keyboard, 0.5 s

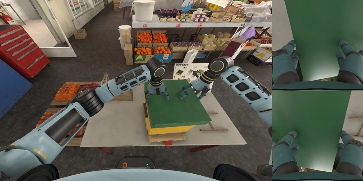R 320 445 329, -18 98 -1, 98 18 6, 105, tips 19 -60 131, 19 61 131, -19 61 131, -19 -61 131. L 119 446 315, 18 98 1, 98 -18 8, 104, tips 19 61 131, 19 -60 131, -19 -60 131, -19 60 131. Base. Head 0 50. Camera 1520, 0 77 64, 100 0 0

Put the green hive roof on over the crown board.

R> a4 f16 w3 x16 index 0 -1 -1 middle 0 -1 0 L> a4 f15 w3 x15
